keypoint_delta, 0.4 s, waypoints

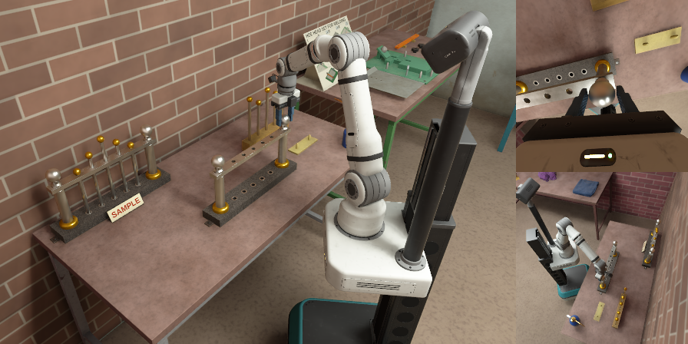R 114 832 1506, -1 100 -1, 74 1 67, 53. Base. Camera 1864, 1 58 81, 100 -1 0

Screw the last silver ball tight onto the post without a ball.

R502501501554499475442499523 B500500500
